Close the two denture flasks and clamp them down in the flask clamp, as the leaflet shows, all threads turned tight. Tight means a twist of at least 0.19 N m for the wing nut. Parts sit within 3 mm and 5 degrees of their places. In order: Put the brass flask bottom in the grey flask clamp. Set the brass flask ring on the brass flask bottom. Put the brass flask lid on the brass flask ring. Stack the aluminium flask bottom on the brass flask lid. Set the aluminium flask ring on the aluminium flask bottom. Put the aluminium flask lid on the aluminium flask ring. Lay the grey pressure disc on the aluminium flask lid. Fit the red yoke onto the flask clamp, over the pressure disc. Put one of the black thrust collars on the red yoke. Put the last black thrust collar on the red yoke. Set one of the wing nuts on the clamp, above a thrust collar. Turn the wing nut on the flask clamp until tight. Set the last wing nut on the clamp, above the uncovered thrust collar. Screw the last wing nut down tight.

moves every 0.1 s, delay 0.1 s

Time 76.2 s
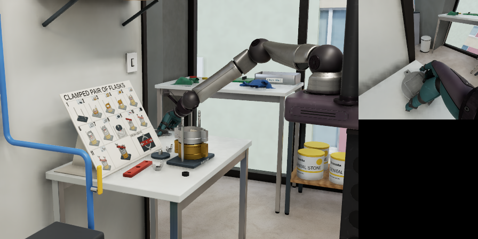C513 R482621747442581499496499600071t515488623i515604624m506544574r490540566l478539560e587529711

hold
hold
hold
Rt498512502i500495501
hold
Ri500495501
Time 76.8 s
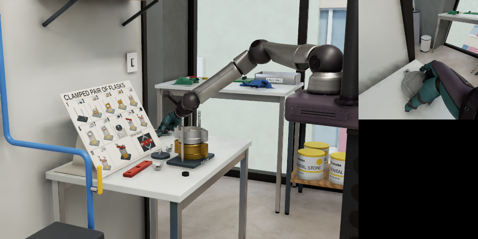C513 R482621748442581498496499600071t516487623i515603625m506544574r490540566l478539560e587530711

Rt498505501i500502499
Rt498513503i500494502m500500498r500500499l501500499
R501503499t498523503i500483502m500500497r500500497l501500497
Rt498531502i500475502m500500497
Rm500500497r500500497l501500497
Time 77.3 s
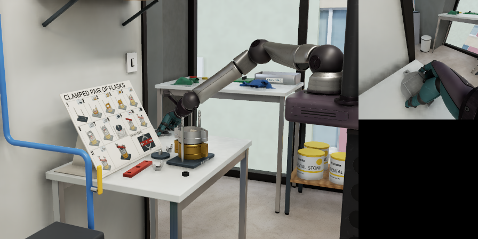C513 R482621748441581498496499600060t519495625i516597626m506544573r490540565l479539559e587530711

R501504499500500500500t497528501i500475502m500500497r500500497l501501497
Rm500500497
R501499499m500500497r500500497l500500498
R501490499m500500497r500501497l500500498
R501482499
R501475500i501474502m500500497r500501498l500501498
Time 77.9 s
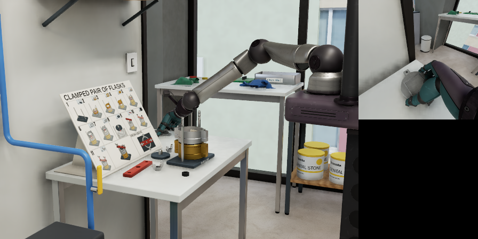C513 R482621747441581498496499600058t518497625i515596626m506544567r490540559l479539554e587529711

R501470498e506481501
R502466496t503526501m500501498r500501498e507479501
R503462485
R506459470m500501498l500501499
R509462452500499500500r499501499
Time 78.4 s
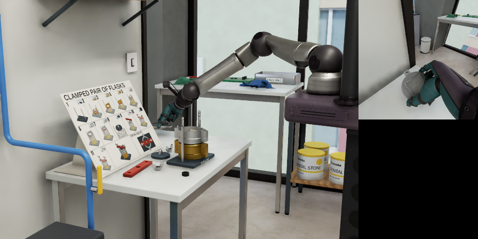C513 R482609746441581499496499600058t516497625i515597626m506544564r490541557l479540552e590521711

R511468441
R513475435e504473494
R513479433
R513481432
R513481432
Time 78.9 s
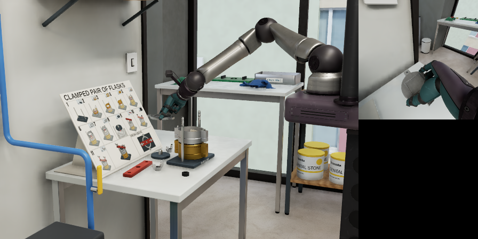C513 R486597724441581498495499600059t517497625i515597626m506545562r490542556l478541551e592508709

R513481432500499500500
R513481431e488484486
R513481431e486486485
R513481431e483488483
R513481432e481488481
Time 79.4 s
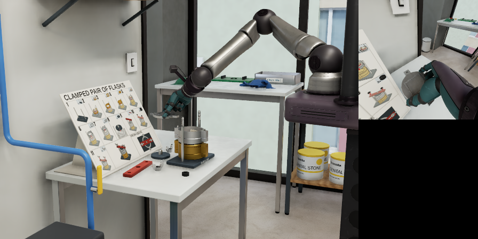C513 R490589696441581498495499600059t517497625i515597626m506545562r490542556l478541551e588500704

R513481432
R514482433
R515482433
R520483435
R526485437500499500500e479493476
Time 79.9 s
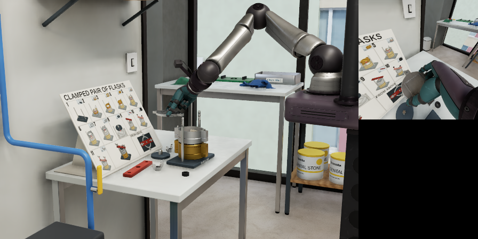C513 R495582669441581498495499600059t517497625i515597626m506545562r490542556l478541551e580495695

R531489446e483495480
R534494458e488497485
R536501469e491498489
R540509475e490503491
R535516481
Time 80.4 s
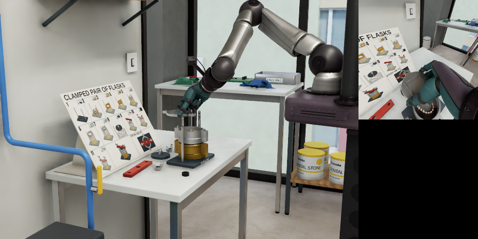C513 R505579648441581498494498600059t517497625i515597626m506545562r490542556l478541551e573493687

R524522487
R512521495
hold
hold
R502500500
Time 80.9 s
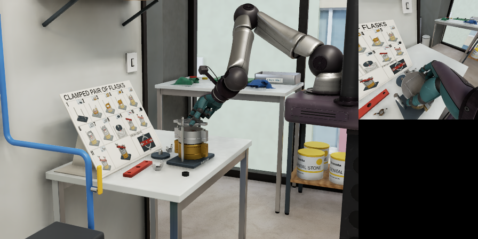C513 R514586642441581498494498600059t517497625i515597626m506545562r490542556l478541551e568497685

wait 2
R501499500
hold
Rt503526501i501473502r500501500
R501499501
hold
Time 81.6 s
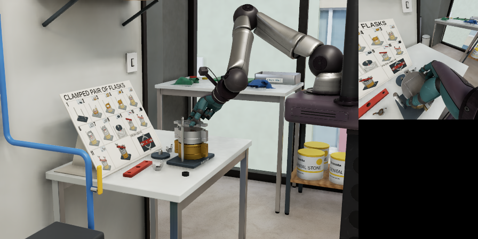C513 R514587642441581498494499600059t518497625i514596626m506545562r490543556l478541551e568497685

hold
R503500502502498500500
R505502502504497501500t500526501
R505504502504497501500
R504506501
R502507501
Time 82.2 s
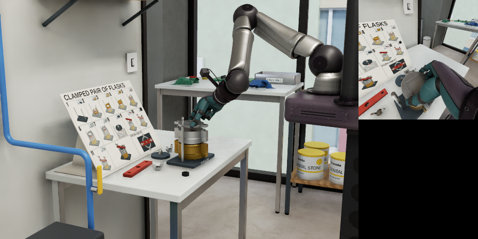C513 R515587643441581499491495600059t518497625i514596626m506545562r490543556l478541551e567497684

R501507500t499526501
R501507500
R502506500
hold
hold
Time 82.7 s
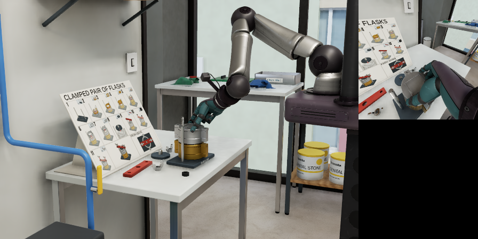C513 R515591643441581499491495599059t518497625i514596626m506545562r490543556l478541551e565499684

hold
Rt497526501i502473502
R501500500
hold
Rt498513501i501486502
R501500500501500500500t501500500i499500500
R501499500t500498500i500502499
R501498500t500496500i500503499
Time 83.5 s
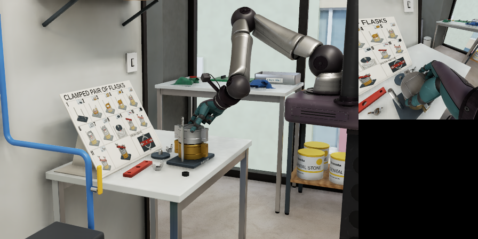C513 R515591643441581499491495599061t520495625i514598626m506545562r490543556l478541551e565499684

Rt499497500
R501497500
R501492500500497499500i500503499
R501483501500491498500i500504499
R500476502501484497500e530474516
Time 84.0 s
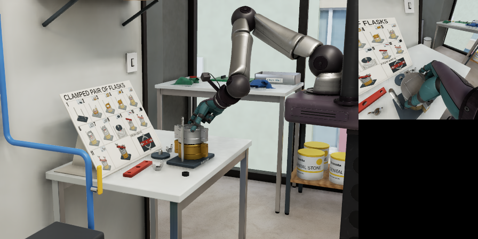C513 R515590643442581498489495599064t519492624i514597626m506545562r490543556l478541551e566499684

R500472504501479497500t498497499i500505498m500499504r500498503l500500502
R498475504502476496500i500504499m500498507r500497504l500499503
R496480504502475496500t497497499i500504499m500498508r500498506l501498506
R494487504503475496500i501505498m500500506r500500504
R492492505503474496500m500501505r500500503l500500503
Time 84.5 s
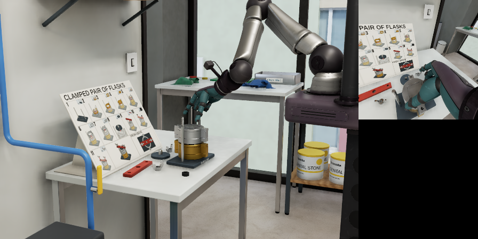C513 R514581643449584484461494592069t517489623i514603625m506543570r490540561l478540556e580487690

R491496505503474496500r500500502l500500502e533491516
R490498506502474497500r500500502e530494515
R490501506502475497500i500501500m500500501r500500502e525496513
R490502506503475497500r500500502l501500501e521496509
R489503506503475497500
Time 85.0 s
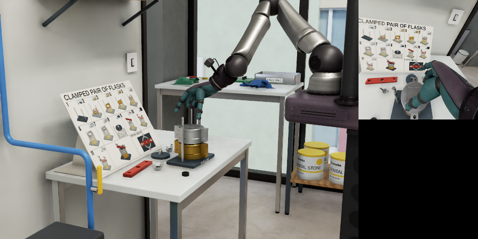C513 R510580645462588471430494572071t516488623i515606623m506544574r490540565l478539558e593483695

R489503505503475497500
R489503505503475497500
R489503505503475497500
R489503505504475497500
R489503504504475498500
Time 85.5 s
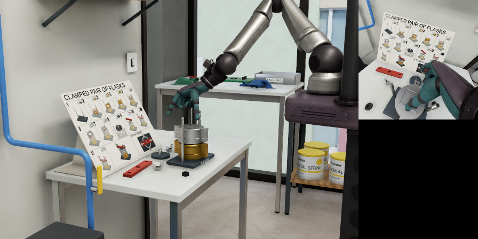C513 R506582647478591464410495543071t516488623i515606624m506544574r490540566l479540559e598480695

R489503504504474499500
R489503504504474500500
R489503504505474500500
R489503503505475500500
R490503503505475500500
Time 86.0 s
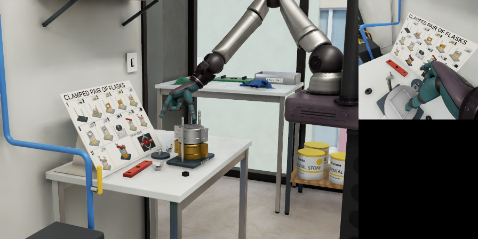C513 R502584649493593465400495507071t516488623i515606624m506544574r490540566l479540559e593476689

R490504503505475500500
R490504504505475500500
R490504504505475500500
R490504504505475500500
R490504504504475501500
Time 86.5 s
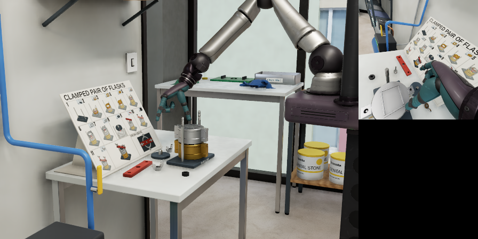C513 R498585651505596471404496472071t516488623i515606624m506544574r490540566l479540559e585477684

R490504503504475502500
R490504503504475503500e481518500
R490503503504475503500e481518500
R490503503503475503500e481519500
R491504504503475503500
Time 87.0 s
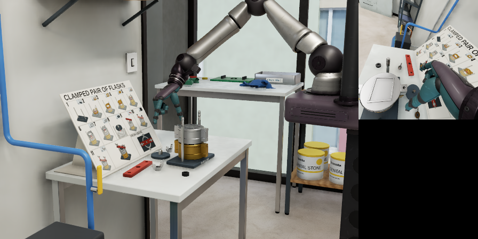C513 R493587652511597480420496440071t516488623i515606624m506544574r490540566l479540559e578483684

R491505504503475504500
R493504503503479503500
R496501502502486502500
R499500500
hold
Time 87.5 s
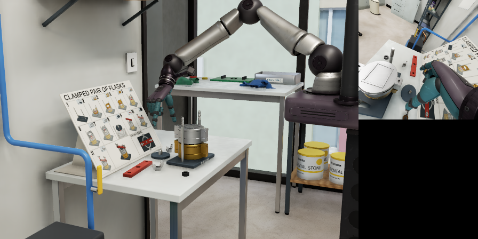C513 R490589654512598487441497420071t516488623i515606624m506544574r490540566l479540559e571491684

hold
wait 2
R498501501501493502500
R496504502501485503500
R494508502502478504500
R494510502502475504500
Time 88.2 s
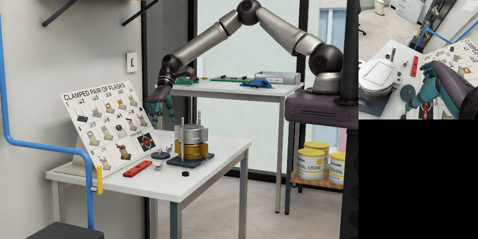C513 R489590654512599488446496416071t516488623i515606624m506544574r490540566l479540559e569493684

R495512501502474504500
R497514502502474504500
R498516501502475504500
R499518501502475505500
R500520500501475505500
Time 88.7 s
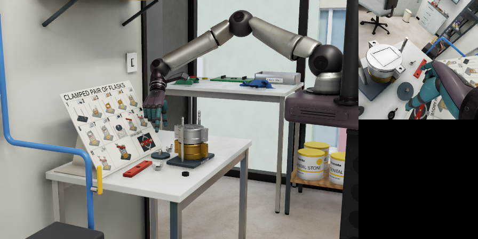C513 R487595655509599495479497402071t516488623i515606624m506544574r490540566l479540559e562503682

R501522500501475505500
R502524500500475505500
R502524500500475505500
R502522500500477504500
R502518500500480503500
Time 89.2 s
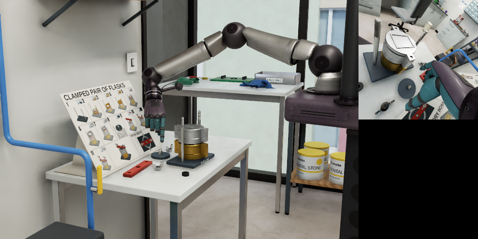C513 R486604655503600498515498401071t516488623i515606624m506544574r490540566l479540559e556514679

R502512500500487502500
hold
hold
hold
hold
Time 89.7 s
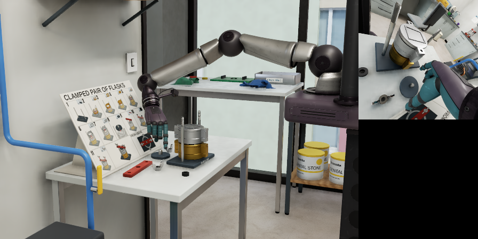C513 R486609655501600499532498405071t516488623i515606624m506544574r490540566l479540559e553520676

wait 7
R501505500501500500500t499504501i499492502
R500511500
R500518500t500504501i500493501
R501521500t500504501i501496501
R502521500500500501500t500511502i501490502m500500498r500500498l500500499
R501518500t500504501i500497501m500500501r500499500l500499500
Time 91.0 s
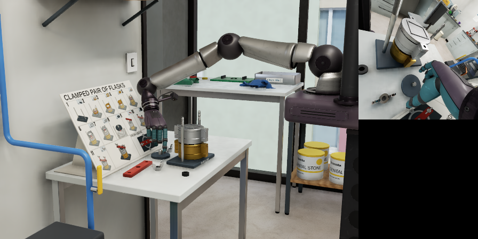C513 R486614655501600500532499405062t515493624i515597625m506544574r490540566l479540559e552524676

R501513501t500508502i500492501m500500498r500500499l500500499
R501509501t500511501i500488500m500500497r500500497l500500497
R501505500t500514501i500486500l501500497
Rt500511500m500500497r500500497l501501497
Rt500502500i500498500m500500497r500500497l501501498
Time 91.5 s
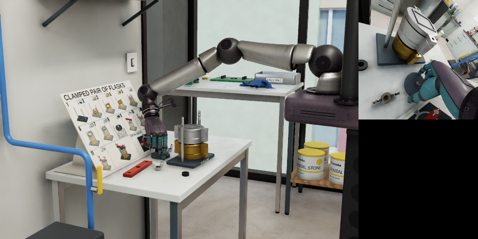C513 R486620655500600499532500405046t515504627i515587627m506544571r490540563l479539556e551527675

R502501500t500499500i501501500m500500497l500501498
Rt500497500i501503500m500500497r500501497l500500498
Rt499497499i500503499l500501499
R502495500t500496499i500504499m500501500r500501500
R502487500i500505500m500500502r500500502l500500502
R501477501t501496499i500506500m500500504r500500503l500499503
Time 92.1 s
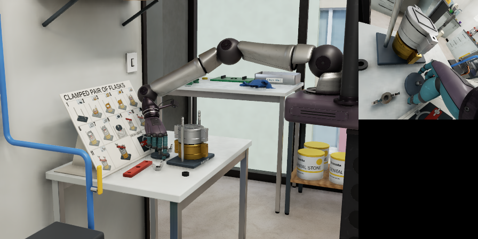C513 R486620655500600500532500405051t515501626i515590626m506544566r490541559l479541553e551527675

R501471501t500497499i500505499m500499507r500499506l501498505
R501478502i500503499m500500506l500499504
R501497501499501499500r500499503l500499503
R501514501r500500502
R501523500
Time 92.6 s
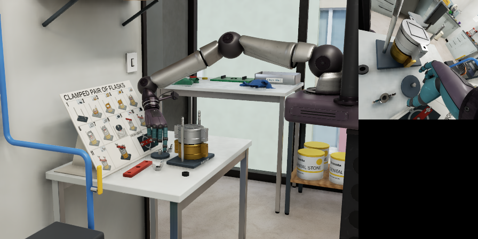C513 R486612656500600499532500405059t515496624i515597625m506544574r490540565l478539559e552522676

R501521500500500500500
R502515500
R502509501
hold
hold
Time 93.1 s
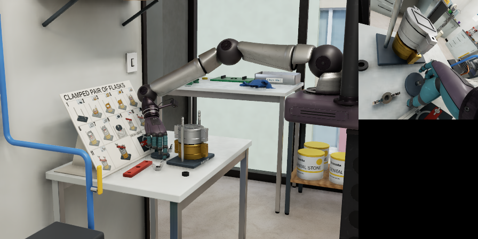C513 R486620655501600499532499405059t515496624i515597625m506544574r490540566l478539559e551528675

hold
Rt500512500i500488500
R501500500t500504501i500495501r500500499
Rt500511501i500490501m500500497r500500497l501501498
Rt501518500i501484500
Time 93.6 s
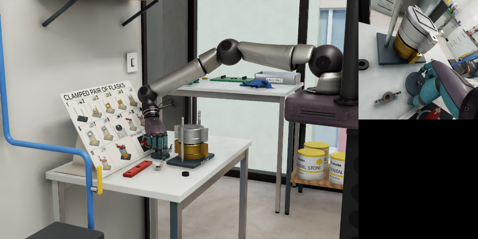C513 R486620656501600499532499405051t515500625i515590626m506544574r490540566l478539559e551528675

Rt501520499i501482499m500500497r500500497l501501497
Rm500500497r500500497
R502498500t501518499i501484499m500500497r500500497l500500498
R502491500500501500500i501483499m500500497r500500497l500500498
R502484500500502500500t501519499m500500497r500500497l500500498
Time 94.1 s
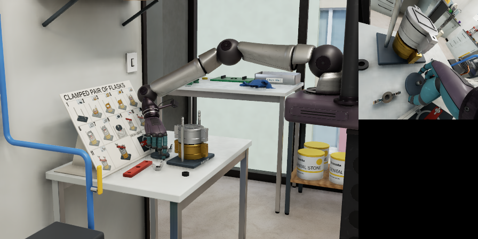C513 R486620656501600499532499405045t515505625i515586626m506544569r490540561l479540555e551528675

R501478500
R501472500499503500500m500500497r500501497l500501498
R501466500499504500500
R501456500499505500500t500518499m500500497l500501498
R502445501500507500500
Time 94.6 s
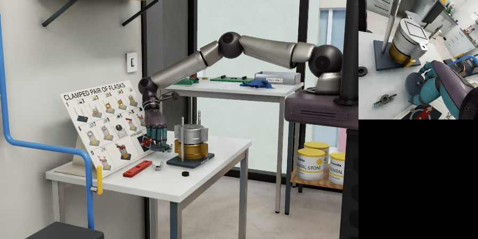C513 R486611656501600499528499404045t515505625i515586626m506544565r490541557l479541552e553522677

R503439502500508500500m500501498r499501499l500501499
R505440502500508500500
R510448501500508500500
R518459498500509500500r500502499
R531472491500509500500
